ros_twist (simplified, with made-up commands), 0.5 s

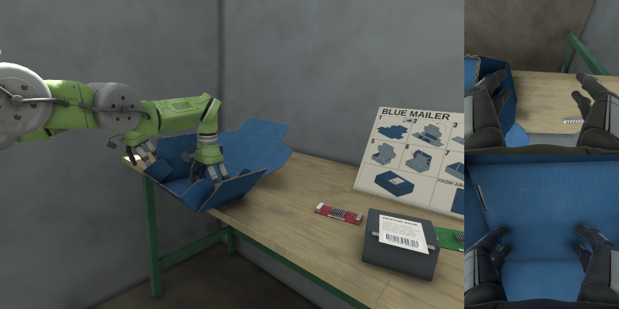R 634 -36 817, 3 0 -100, 0 100 0, 110, tips 19 -63 147, 18 63 146, -18 63 147, -18 -64 147. L 530 196 859, 34 2 -94, -9 100 -1, 112, tips 18 63 146, 18 -64 146, -18 -64 146, -18 63 146. Base. Camera 169 -699 1165, 62 74 -28, 77 -64 1

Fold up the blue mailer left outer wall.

right_twist: {linear: {x: 0.000, y: -0.001, z: 0.000}, angular: {x: 0.00, y: 0.00, z: 0.00}}
right_gripper: {position: 0.095}
right_thumb: {thumb_x: 0.000, thumb_y: 0.000, thumb_z: 0.000}
right_index: {index_x: 0.000, index_y: 0.000, index_z: 0.000}
right_middle: {middle_x: 0.000, middle_y: 0.000, middle_z: 0.000}
right_ring: {ring_x: 0.000, ring_y: 0.002, ring_z: 0.000}
left_twist: {linear: {x: -0.114, y: 0.025, z: -0.008}, angular: {x: 0.21, y: -0.09, z: 0.55}}
left_gripper: {position: 0.110}
left_thumb: {thumb_x: 0.000, thumb_y: 0.000, thumb_z: 0.000}
left_index: {index_x: 0.000, index_y: 0.008, index_z: 0.002}
left_middle: {middle_x: 0.000, middle_y: 0.003, middle_z: 0.001}
left_ring: {ring_x: 0.000, ring_y: 0.000, ring_z: 0.000}
cmd_vel: {linear: {x: 0.000, y: 0.000}, angular: {z: 0.000}}
